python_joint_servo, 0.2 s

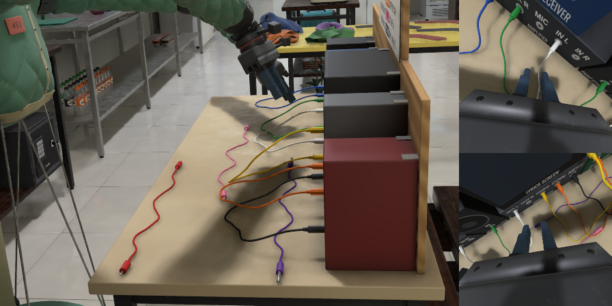R joints 107 30 -117 109 -114 72 -76, 814 -77 190, 48 -16 -86, -32 -95 0, 23. L joints 79 48 -93 110 48 -83 94, 811 245 95, 45 22 -86, 45 -90 0, 23. Torso joints 684. Base. Camera 946 -1605 567, -16 93 -32, 99 15 -7
right.servo_j([1.868, 0.518, -2.050, 1.904, -1.989, 1.259, -1.319])
right.gripper.move(0.023)
left.servo_j([1.381, 0.841, -1.625, 1.926, 0.841, -1.442, 1.639])
left.gripper.move(0.023)
torso.move(0.684)
base.move(0.000, 0.000, 0.000)

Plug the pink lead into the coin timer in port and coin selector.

right.servo_j([1.879, 0.534, -2.052, 1.935, -1.969, 1.331, -1.201])
left.servo_j([1.372, 0.823, -1.620, 1.943, 0.848, -1.552, 1.816])
torso.move(0.686)
